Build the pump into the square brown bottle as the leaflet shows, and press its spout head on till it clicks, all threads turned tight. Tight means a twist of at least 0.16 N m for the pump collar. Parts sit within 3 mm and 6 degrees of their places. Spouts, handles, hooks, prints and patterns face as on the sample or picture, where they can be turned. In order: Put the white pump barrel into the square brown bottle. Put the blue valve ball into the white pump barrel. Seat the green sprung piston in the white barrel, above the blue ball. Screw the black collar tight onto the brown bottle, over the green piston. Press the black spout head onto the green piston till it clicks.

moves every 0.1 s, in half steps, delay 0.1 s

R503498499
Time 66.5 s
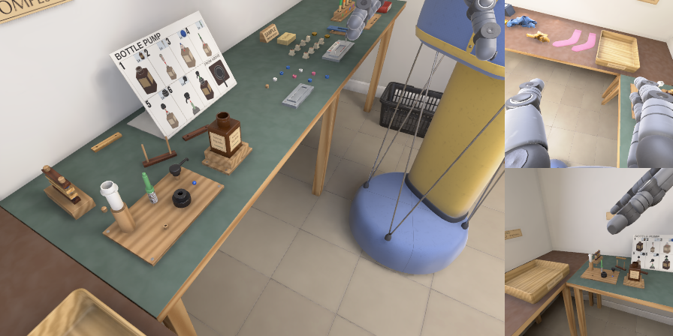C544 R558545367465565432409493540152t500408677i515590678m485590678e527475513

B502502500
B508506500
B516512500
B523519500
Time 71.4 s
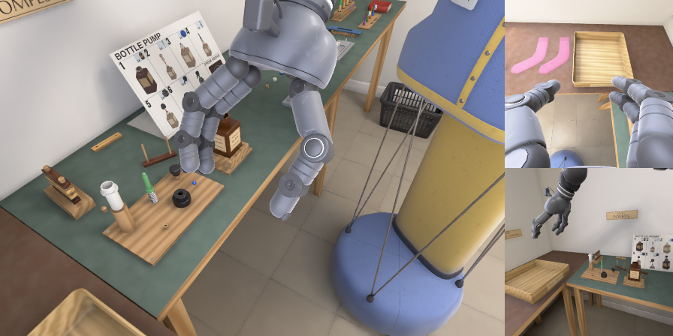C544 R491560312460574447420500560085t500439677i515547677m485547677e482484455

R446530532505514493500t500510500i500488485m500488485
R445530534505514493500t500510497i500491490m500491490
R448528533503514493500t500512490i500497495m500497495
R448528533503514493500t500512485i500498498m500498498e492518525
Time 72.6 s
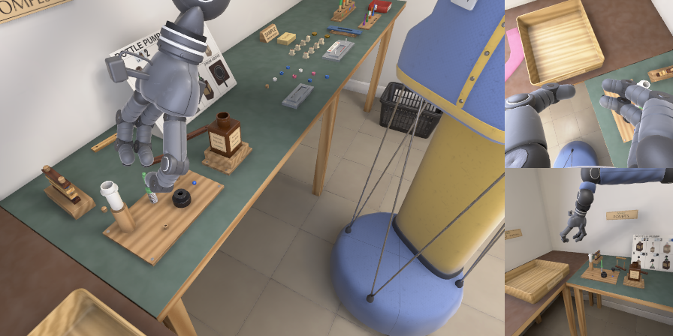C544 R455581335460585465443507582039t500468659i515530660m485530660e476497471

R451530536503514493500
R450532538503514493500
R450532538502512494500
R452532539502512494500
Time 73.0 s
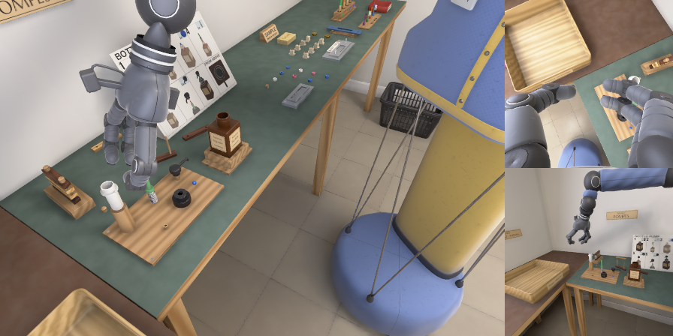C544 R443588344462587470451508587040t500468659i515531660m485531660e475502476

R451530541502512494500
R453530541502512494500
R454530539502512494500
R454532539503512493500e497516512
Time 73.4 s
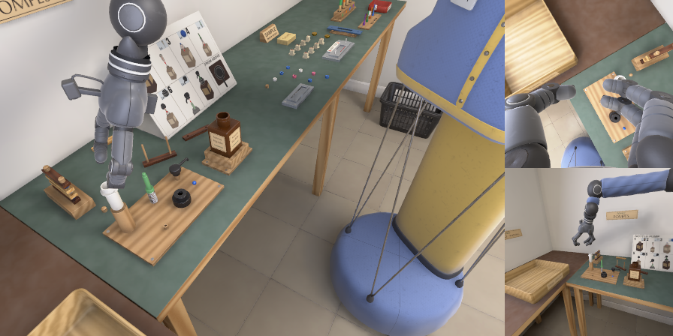C544 R432596353463590475460509591040t500468659i515531660m485531660e474507481

R454532539502512494500e498518516
R456530540502512494500
R458530539502512494500
R466522531502510496500
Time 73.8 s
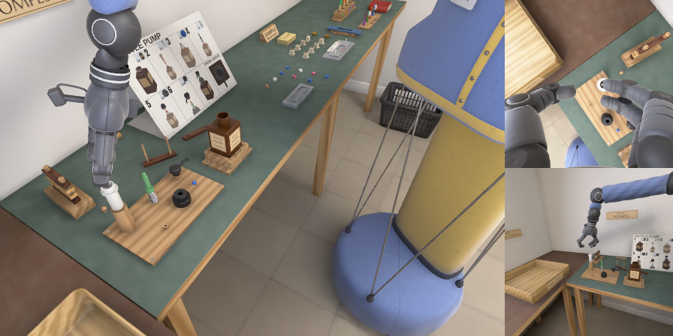C544 R422604362467592480468509594040t500468659i515531660m485531660e473510484

R475516524502508496500
R485510515
R489506511500504500500
R496502505500502500500
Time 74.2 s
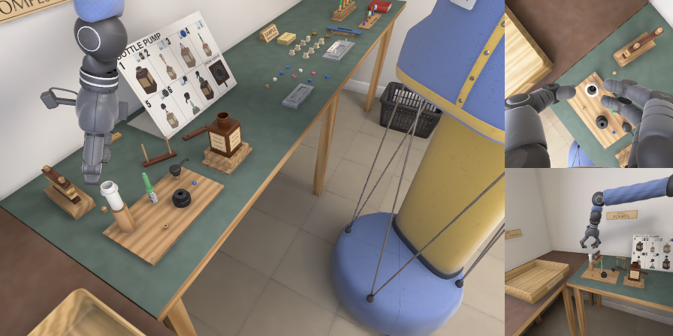C544 R416608367468593482473509596040t500468659i515531660m485531660e473513486

hold
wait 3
R504496500
R505494498
hold
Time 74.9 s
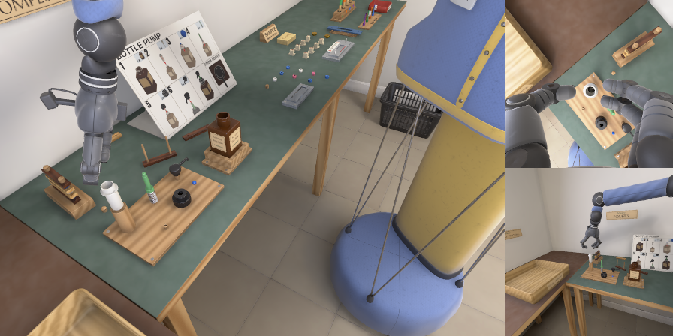C544 R416608367468593482474509596040t500468659i515531660m485531660e473513486

hold
hold
R505500498502500496500t500501500i500499500m500499500
R505506498503500493500
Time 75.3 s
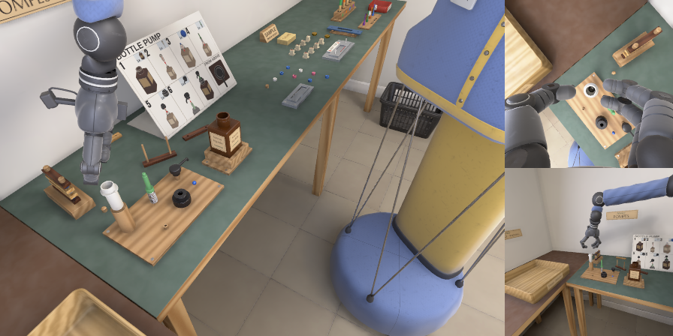C544 R416608367468593482474509596040t500468659i515531660m485531660e473513486

R505516498508500486500
R504524500513500479500e500492442
R503530497515500474500e503480424
R503532499516500472500e506480412
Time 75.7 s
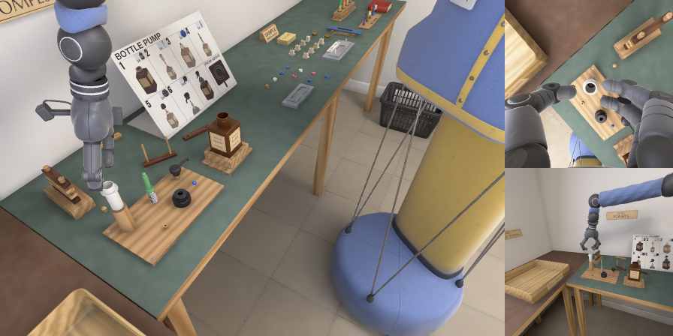C544 R417612367478597487475507596039t500469659i515530660m485530660e473513479

R504532500515500474500e508484406
R503526499514500477500e510492411
R502524501511500485500e510496428
R502526501e507496451
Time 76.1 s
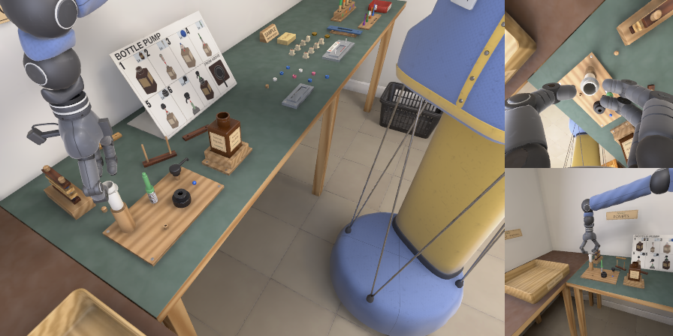C544 R418620367499600498476502597039t500469659i515530660m485530660e474508462

R502520501503500499500e505498472
R504514500e503502482
R503506499e502504490
Re501506492
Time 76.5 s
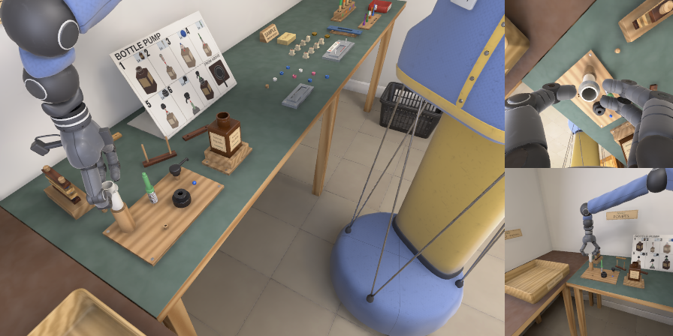C544 R418624367501600500476500597039t500469659i515530660m485530660e476506456

hold
R504498500
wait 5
Rt500505500i500495500m500495500
hold
Ri500495500m500495500
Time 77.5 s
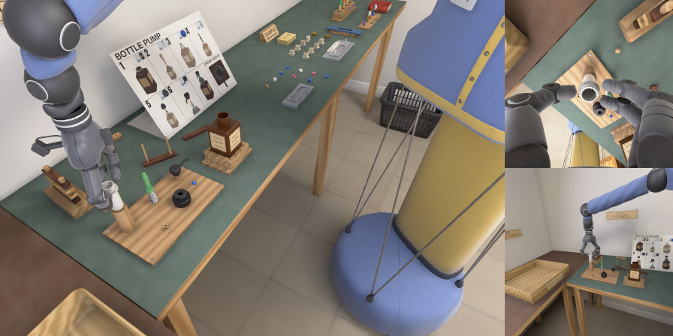C544 R418625367501600500476500597037t500470659i515529660m485529660e476506456

Rt500503500i500495500m500495500
Ri500495500m500495500
Rt500502500i500495500m500495500
Rt500498500i500495500m500501500
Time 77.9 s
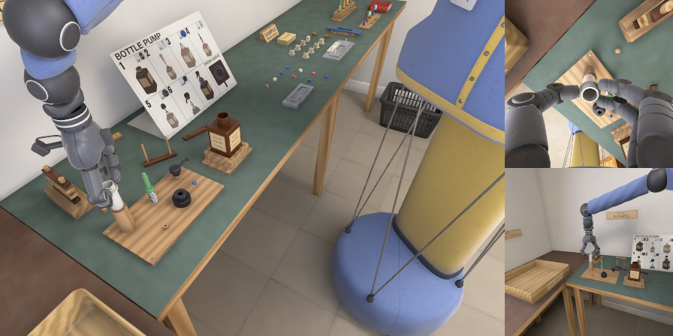C544 R418625367501600500476500597027t500474659i515523660m485523660e476506456

Rt500500499i500499500m500499500
Rt500503498i500499499m500498499
Ri500500499
Rt500504499i500499499m500497499
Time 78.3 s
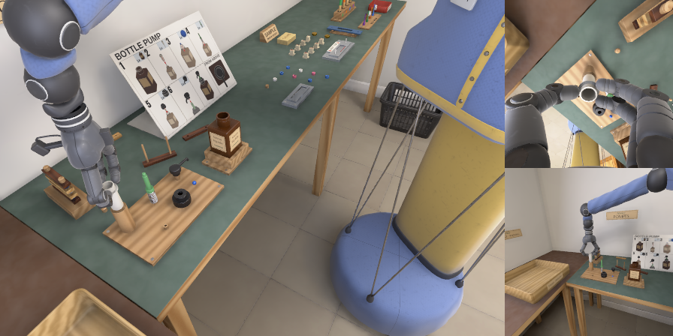C544 R418624367501600500476500597024t500474658i515520660m485521660e476506456

hold
hold
R502490501i500498499
R502478501
R503464499
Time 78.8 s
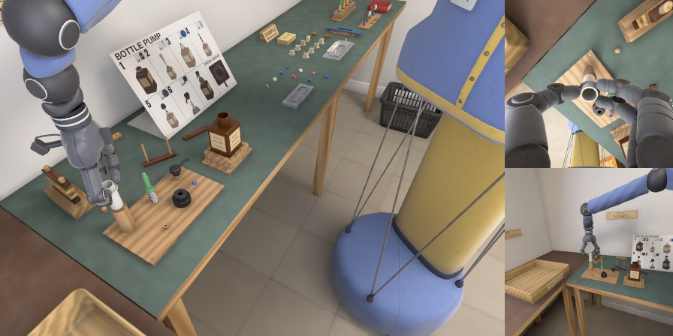C544 R418624367501600500476500597023t500475658i515521660m485521660e476506456

R504454500
R504446500
R503438499
R504434500e510462491
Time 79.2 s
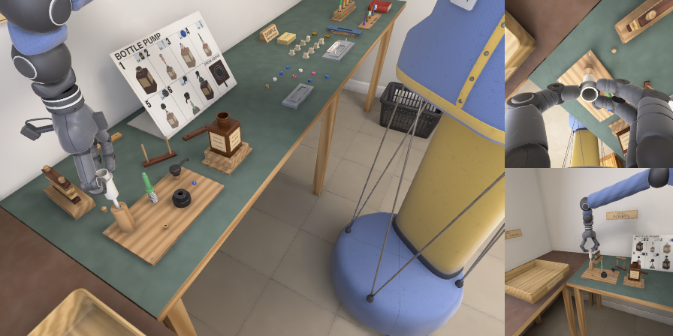C544 R418614367500600500476500597023t500475658i515521660m485521660e477501457

R510434506500502500500e514446497
R529436525500504500500e513442527
R548446547501504498500
R561454562501506498500
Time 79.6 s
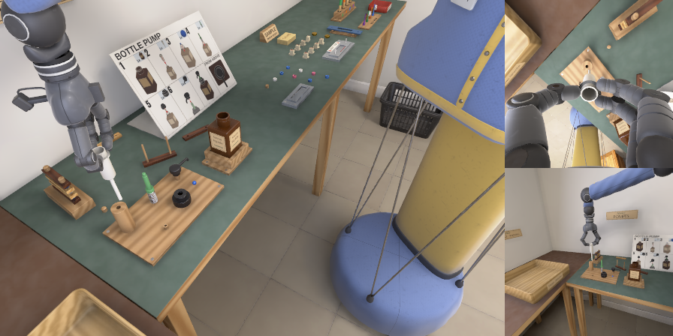C544 R422601371500600500477500597023t500475658i515521660m485521660e479489461

R569462569501506498500
R572468573501506498500e515456586
R573472571501506498500e520454584
R575476570501506498500e516472587
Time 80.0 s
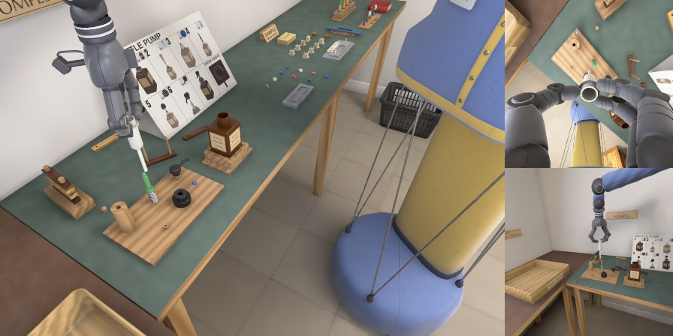C544 R435593386500600500482500598023t500475658i515521660m485521660e481480481

R576480574501506498500e513488590
R573480575502506496500e515494590
R574480573500506496500e518496587
R576484574501506498500
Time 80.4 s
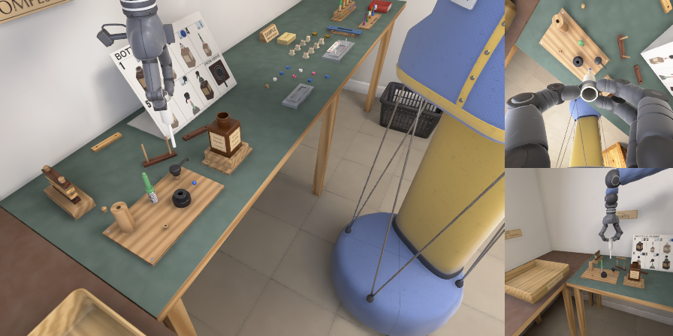C544 R448589400500600500486500599023t500475658i515521660m485521660e485474501

R575484571501506498500
R576486572502506496500
R574486573502506496500e527502582
R569490569501506498500e528502574
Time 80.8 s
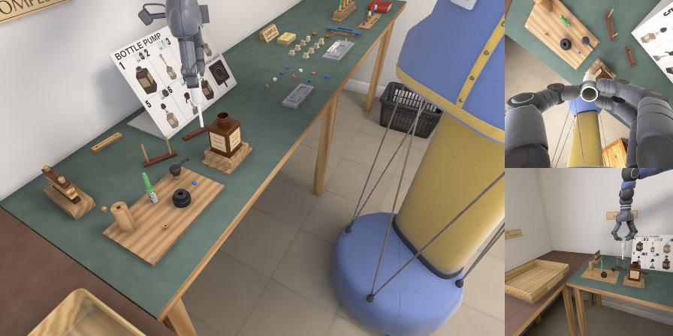C544 R466586419500600499491501600023t500475658i515521660m485521660e491473520

R562492560501504498500e530492564
R545498542501504498500e526486541
R529500525e519486523
R515500511e509494510
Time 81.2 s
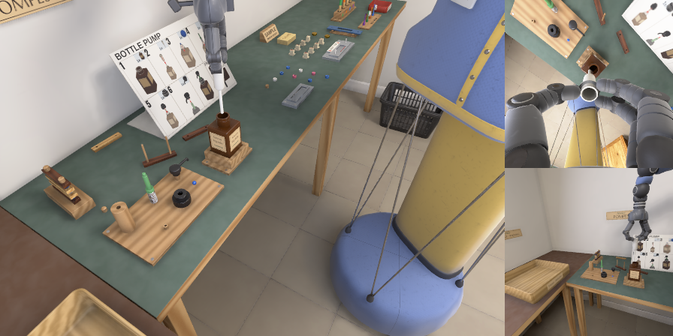C544 R477585430500600499494501600023t500475658i515521660m485521660e498471534

hold
hold
R503498499501500498500
hold
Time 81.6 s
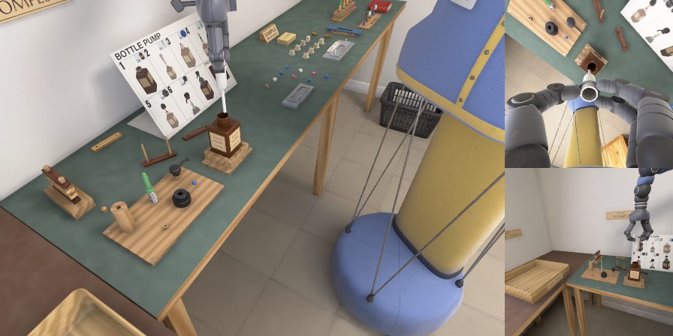C544 R477585431501600499494501600023t500475658i515521660m485521660e499469535

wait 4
R501496498
hold
hold
hold
R500508500
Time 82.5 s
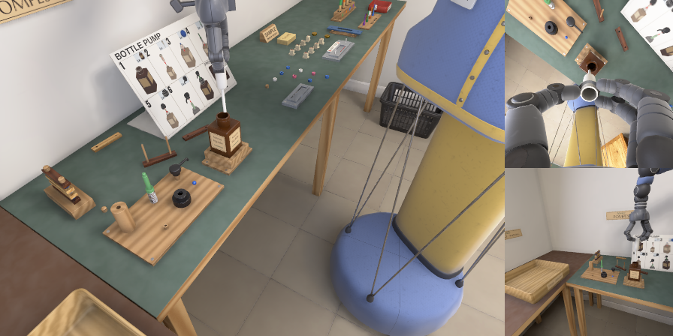C544 R477585431501600500494500600023t500475658i515521660m485521660e499469534

R497520503
R495538507
R495552507
R496558505
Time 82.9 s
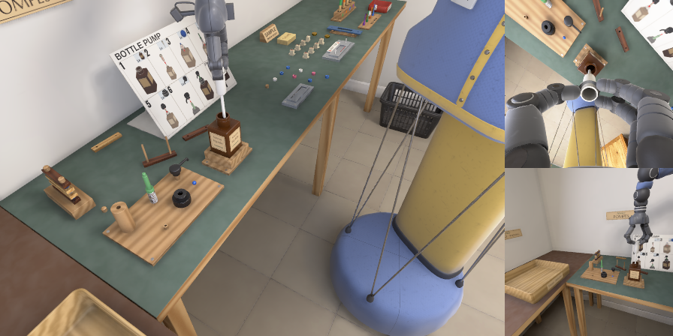C544 R476591432502600500494500600023t500475658i515521660m485521660e497472535

R499556502e484530496
R503544499
R505534498
R503530497499500502500
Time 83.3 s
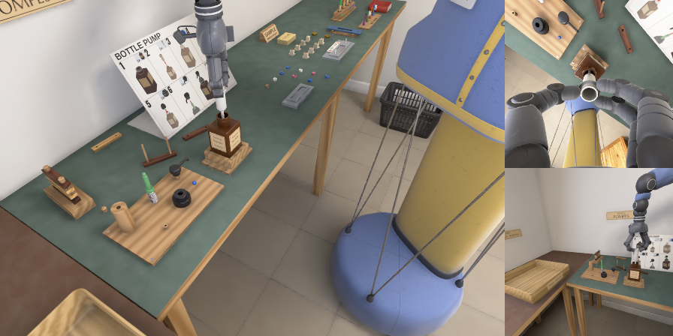C544 R475603433502600500494500600023t500475658i515521660m485521660e494478533

R503532499
R502534501
R503538499
R503542499e490520494
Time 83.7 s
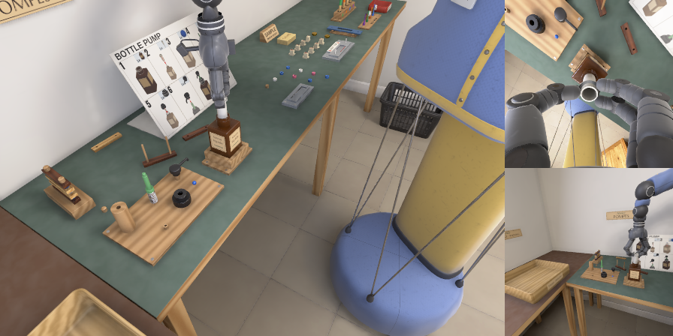C544 R475611433501600500494500600023t500475658i515521660m485521660e492483533

R503540499e490520494
R503534499
R504526500
R504518500e494526504
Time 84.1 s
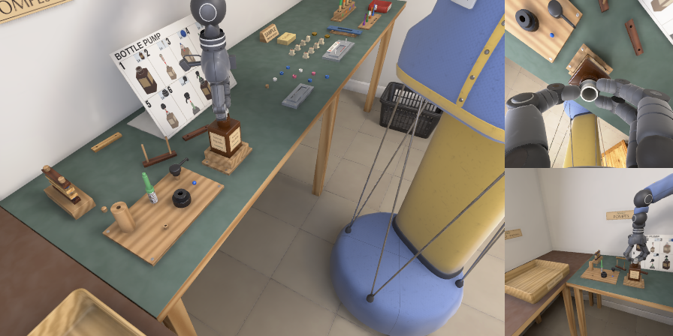C544 R475620433501600500494500600023t500475658i515521660m485521660e489487531

R503510499e495528507
R503504499e497520507
Re498512504
hold
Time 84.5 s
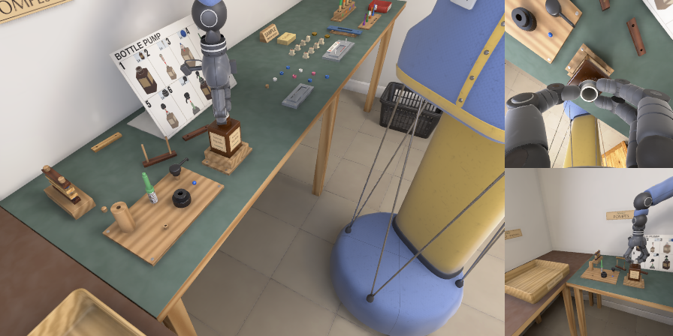C544 R475622433501600500494501600023t500475658i515521659m485521660e488491531

R503498499
Rt500502499
Rt500501500i500499500m500499500
Rt500499500i500501500m500501500
Rt500498500i500502500m500502500
Rt500496500i500504500m500504500
Rt500495500i500505500m500505500
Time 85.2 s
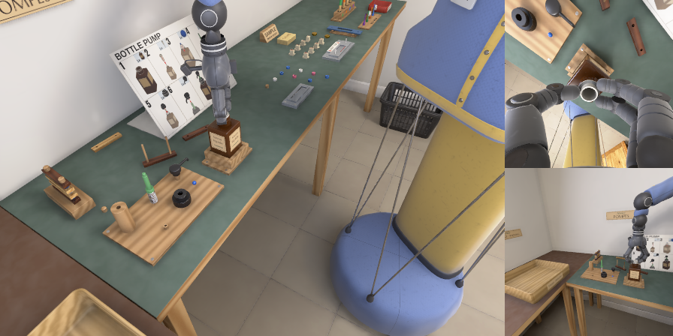C544 R475622433501600500494501600025t500474658i515522659m485522659e488491531

Rt500495500i500507500m500507500
Rt500498500i500507501m500507501
Ri500503501m500504501
Rm500501500
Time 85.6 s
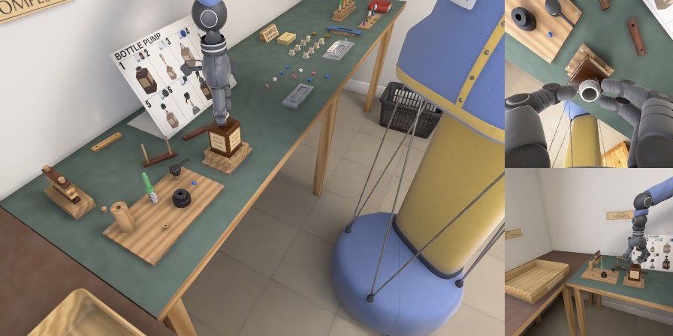C544 R475622433501600500494500600037t500469658i515529660m485529660e488491531

Rm500499500
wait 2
R503486499t500504500i500496500m500496500
R503472499499502502500t500511500i500489500m500489500
R502456494498508504500t500502499i500498499m500499499
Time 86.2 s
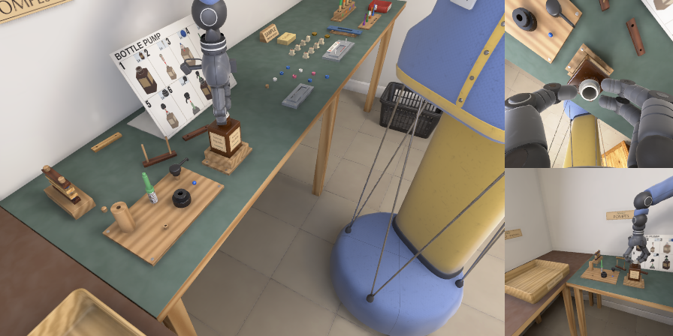C544 R475621433501600500494501600032t500472658i515527660m485527660e488491532

R498444488496518505500t500500501i500498500m500498500
R491442479493526508500t500501500i500495500m500495500
R484448470492530510500i500495500m500496500
R477454460491532511500t500504500i500495500m500495500e503482493
